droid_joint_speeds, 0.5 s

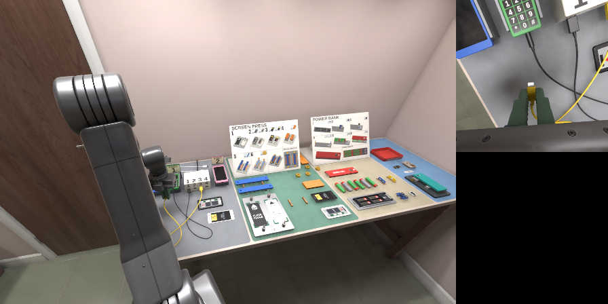R joints 3 39 95 -1 46 31, 514 -91 891, 0 -1 -100, -56 -83 1, 11. Torso joints 457. Base. Camera -93 -46 1516, 70 -43 -58, -52 -85 0

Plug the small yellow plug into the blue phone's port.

[-0.20, 0.24, -0.30, -0.01, 0.07, -0.25, 1.00, 0.000, 0.000, 0.000, 0.000]
